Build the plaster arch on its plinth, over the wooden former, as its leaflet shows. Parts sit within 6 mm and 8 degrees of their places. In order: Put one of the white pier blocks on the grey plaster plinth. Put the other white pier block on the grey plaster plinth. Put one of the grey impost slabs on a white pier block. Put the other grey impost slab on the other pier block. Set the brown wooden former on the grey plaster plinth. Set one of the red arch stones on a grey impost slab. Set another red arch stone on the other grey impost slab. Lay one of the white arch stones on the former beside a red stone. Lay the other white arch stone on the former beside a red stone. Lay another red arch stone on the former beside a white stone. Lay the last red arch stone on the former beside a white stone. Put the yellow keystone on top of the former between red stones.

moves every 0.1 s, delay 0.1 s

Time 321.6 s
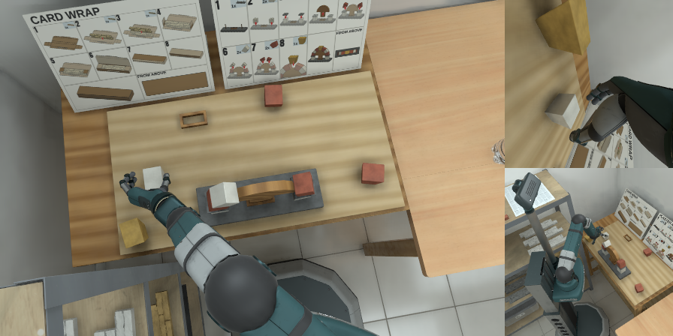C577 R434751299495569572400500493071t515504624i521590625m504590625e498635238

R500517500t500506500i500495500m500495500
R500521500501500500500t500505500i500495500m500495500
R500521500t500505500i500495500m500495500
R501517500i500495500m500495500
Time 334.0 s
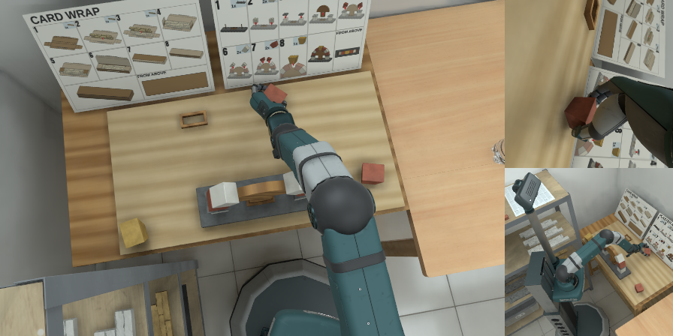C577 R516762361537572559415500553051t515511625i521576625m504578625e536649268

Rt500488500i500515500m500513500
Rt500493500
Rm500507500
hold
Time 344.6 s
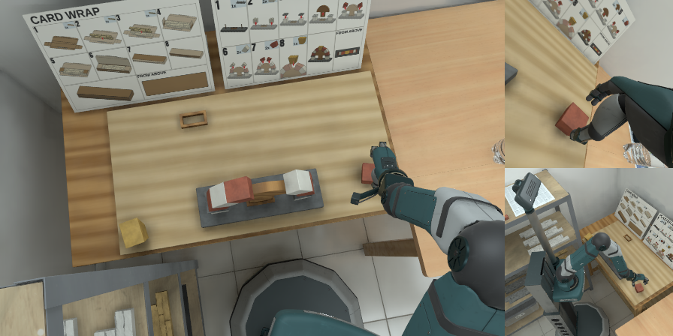C577 R584751306513599499508500600067t515506625i521587626m504588626e572615250

R502501500
hold
R501502500t500505500i500496500m500495500
R500508500
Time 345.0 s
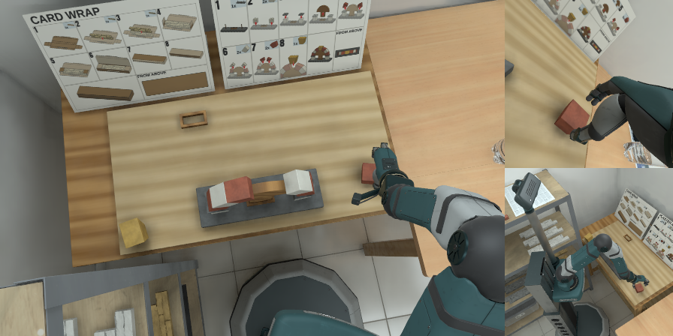C577 R585751306513599499509499600067t515506625i521587626m504588626e572615251

R500515500500501501500i500496500m500495500
R500519500t500504500i500496500m500495500
R501519500500501501500t500504500i500496500m500495500
R500515500t500504500i500495500m500495500
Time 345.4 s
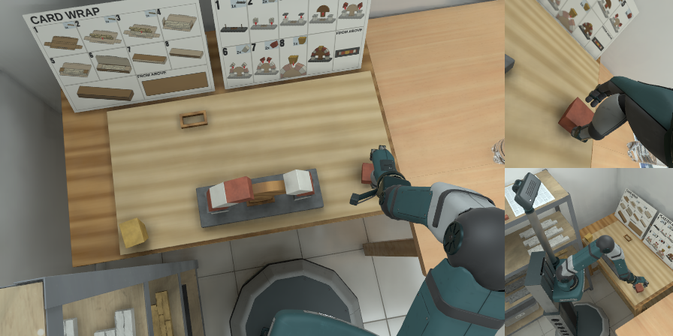C577 R585757306512599499509500600057t516511625i521583626m504582626e573620254

R500510500t500504500i500495500m500494500
Rt500504500i500495500m500494500
R500502500t500499500i500494500m500494500
Ri500494500m500500499
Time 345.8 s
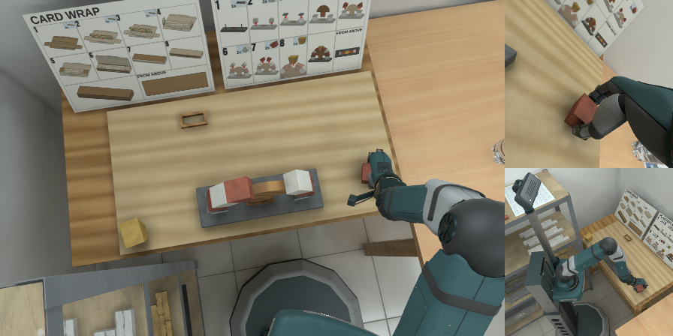C577 R585761306511599499510500599048t516514625i521577626m504577626e574623257

Rt500503499i500498499m500498499
R500500499
R500500499500499499500t500505500i500501500
R499500500500494496500
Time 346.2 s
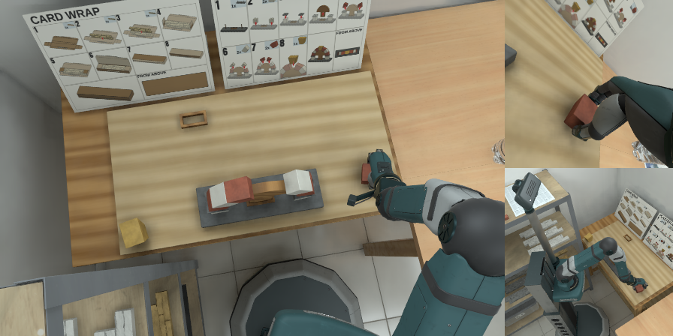C577 R585762306512599499510500600047t515513624i521575625m504576625e574624257

R498500500500489492500
R498500499500485489500
R498501499500483487500
R498501499501485488500
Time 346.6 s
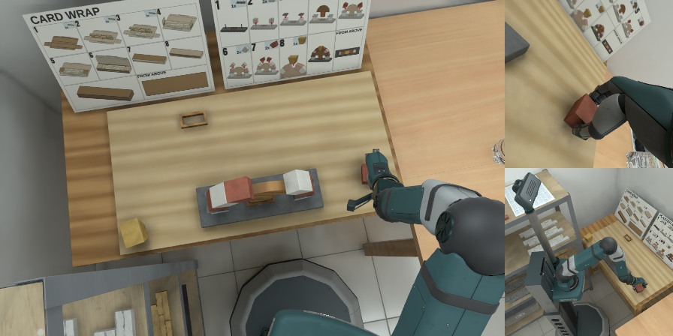C577 R584762306522598501496500600047t516514625i521576626m504576625e573624257

R498501499501489491500
R499500499501494495500i500498500
hold
hold
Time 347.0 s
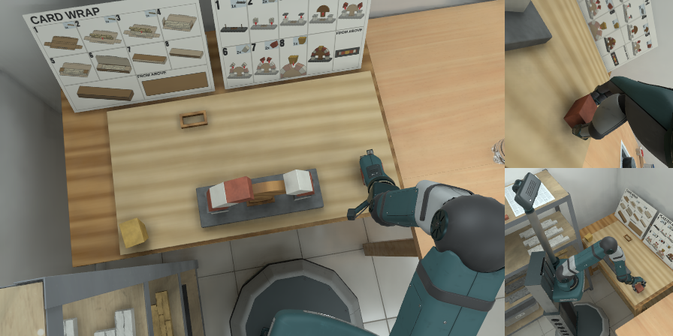C577 R584762306534594507479500598047t516514625i521576626m504576625e572625258

hold
Rt500508499i500495499m501497499
R500500500t500515498i500490498m501494499
Rt501522496i500486497m501492498
R500497500m500492498
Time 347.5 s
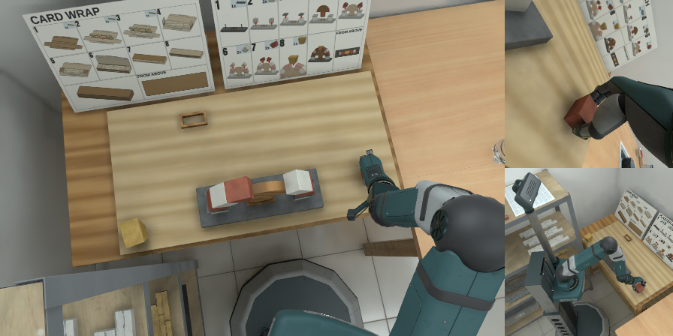C577 R584762306534594508479500598045t515515624i521575625m504575625e572625258

R499484500t501523496i499486497m500491498
R497467499500502502500
R489452497501503504500
R481445495501503506500
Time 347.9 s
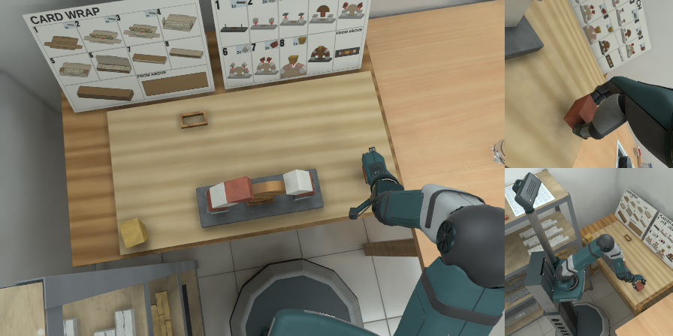C577 R582750305532595507481499598044t516515624i521575625m504575625e570614250

R474443494500503508500
R468446493500503509500
R463449492500502509500
R460451491499502510500
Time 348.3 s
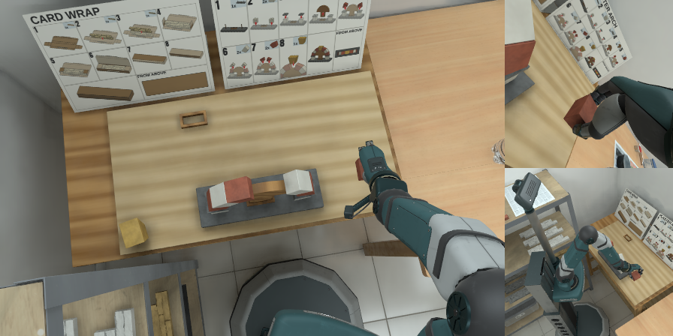C577 R571729303522597507485496599044t516515624i521575625m504575625e563601235

R456454491498501510500
R453458490499500510500
R448465489498499510500
R443473488498498510500
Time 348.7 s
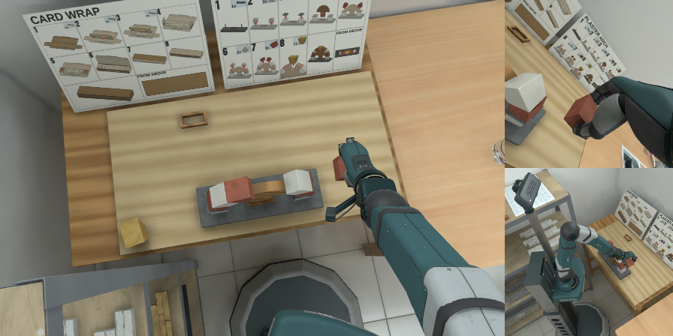C577 R552711298509599506487496599044t515515624i521575625m504575625e557591215

R439484488498496509500
R437495488497494508500
R439507488497494507500
R446515489497494506500
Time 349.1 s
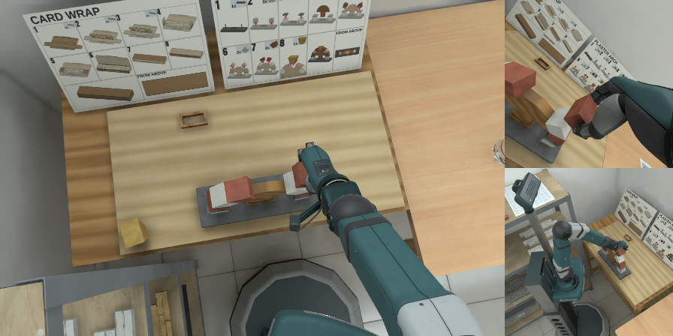C577 R528706293497600502481497598044t515515624i521575625m504575625e553589206

R466521492498497504500
R486522496499500503500
R496515499
hold
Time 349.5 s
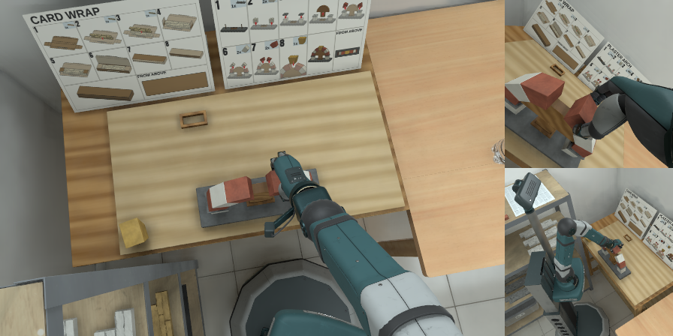C577 R517714291492600500478499597044t515515624i521575625m504575625e548591213

hold
hold
R502504501500501501500
R504508501499502500500
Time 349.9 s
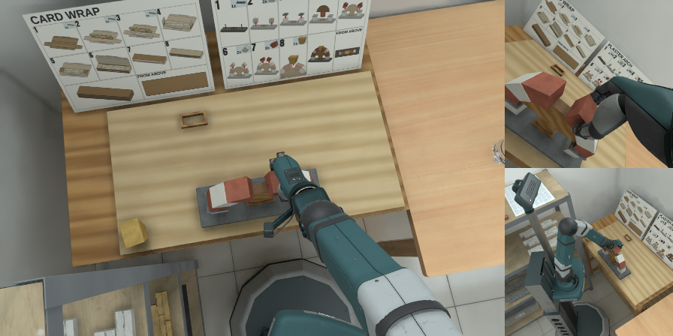C577 R517715291492600500478498598044t515515624i521575625m504575625e548591215

R505508501
R505506501500501500500
R504504500
R503502500
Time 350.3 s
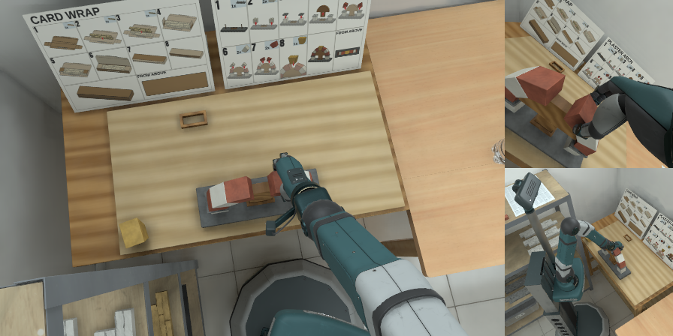C577 R519718291492600499480499598044t515515624i521575625m504575625e547592218

hold
R500500500500500500500
R500500500
hold
Rt501517497i500490498m500493498
Rt500506500i500496500m500498500
Rt500499500i500501500m500501500
Rt500497500i500503500m500503500
Rt500495500i500505500m500505500
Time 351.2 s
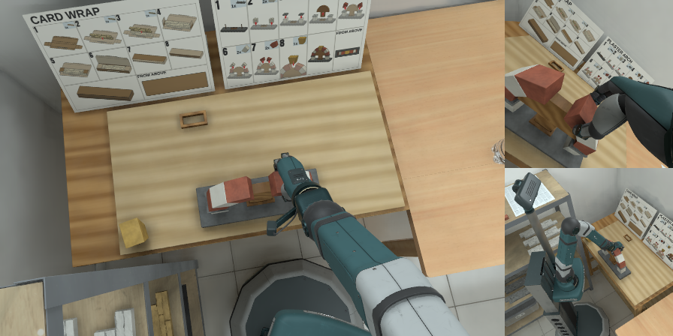C577 R519718291492600499480499598047t515514625i521575626m504575626e547593218

Rt500493500i500510500m500510500
Rt500496500i500507500m500507500
Rt500499500
hold
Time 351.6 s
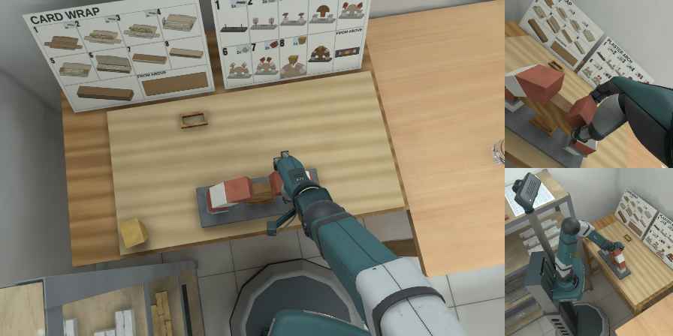C577 R519718291492600499480499598061t515508625i521584626m504584626e547593218

hold
R496484499500500501500t500488500i500512500m500512500
R488469497500499502500t500485500i500515500m500515500
R471465491501498505500
R455472485502497509500
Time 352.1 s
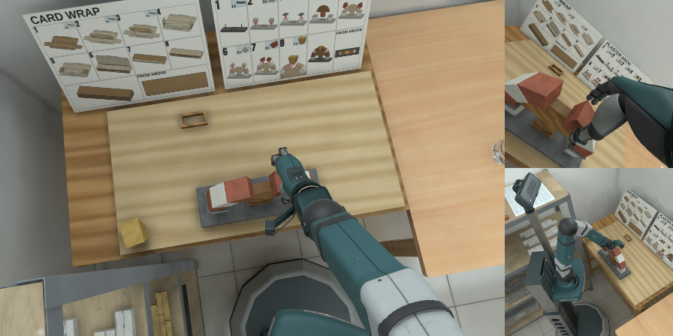C577 R517712291490600500480499598080t515499625i521594626m504594626e549591213

R444482483502497512500
R440491482501498514500
R439499481500499516500
R438506481500499517500
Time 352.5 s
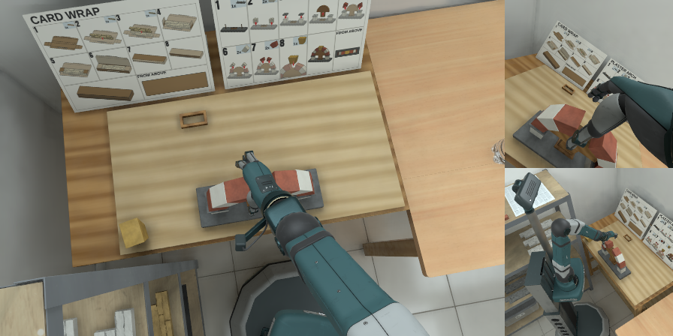C577 R496703285475597502477493597091t515493625i521600625m504599626e547589206

R439515481499500518500
R441521481497501519500
R444528482496501519500
R447533483496501519500
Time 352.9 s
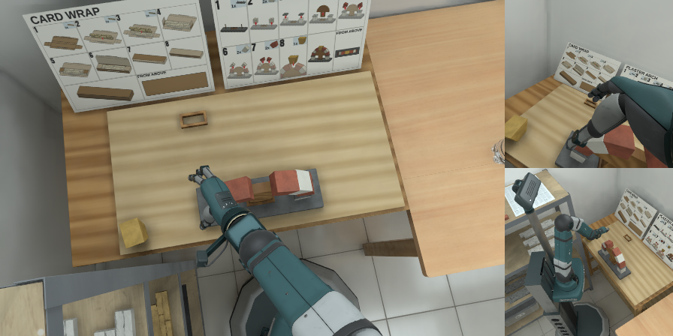C577 R470708277452588500480489597091t515493625i521600625m504599626e536593213

R450538483495502519500
R452541484493502518500
R453543484493501517500
R455544485493501516500
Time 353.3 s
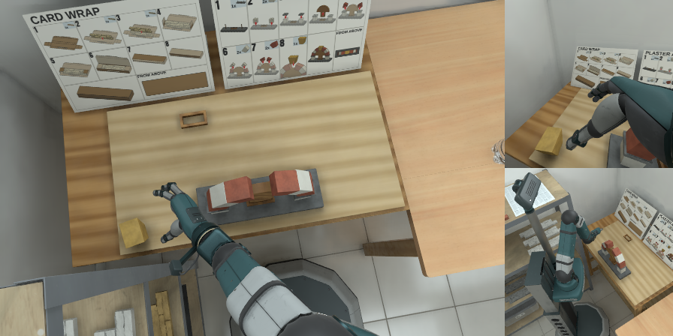C577 R446725270429571494485493599091t515493625i521600625m504599626e510612227

R457543486494500515500
R461541488494499513500
R472535491496499508500
R483527494498499505500
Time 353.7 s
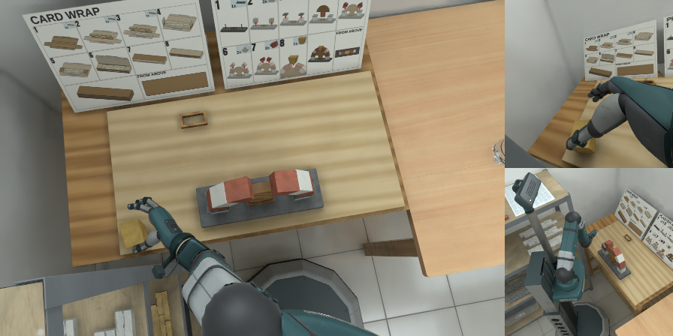C577 R429739265418557489486498599091t515493625i521600625m504599626e497628230

R494515497
R499506499499500501500
hold
hold
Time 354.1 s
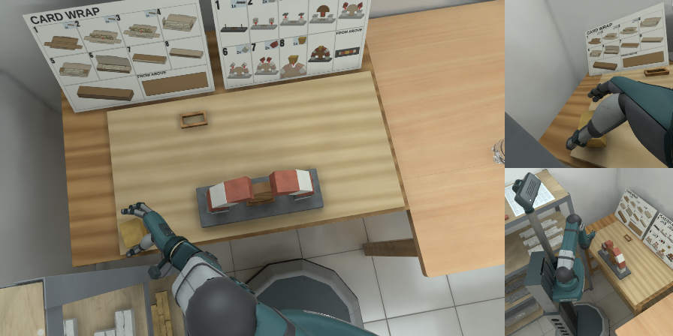C577 R425747263416553487485500599091t515493625i521600625m504599626e492636231

R501509501t500504500i500495500m500496500
R501518501
R501522500m500496500
R501521500500500501500t500503500i500496500m500496500
